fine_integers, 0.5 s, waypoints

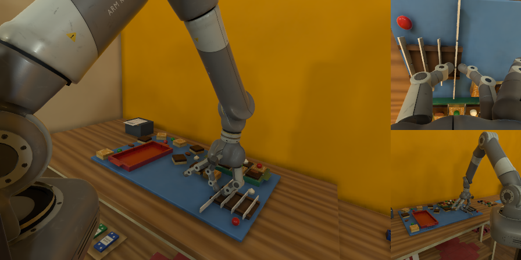R 389 -397 41, 2 3 -100, 64 76 4, 9, tips 0 -17 175, 30 125 157, 0 15 178, -30 125 157. Base. Camera -200 -232 437, 94 -10 -32, -8 -99 9
38916,-39734,4113,10729,29400,533,872,0,-1701,17546,3034,12469,15705,0,1501,17775,-3034,12469,15705,0,0,0

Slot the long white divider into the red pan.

38939,-39729,4011,10714,29404,539,0,0,-1098,17545,3034,12464,15717,0,858,17785,-3034,12464,15717,7,0,-6
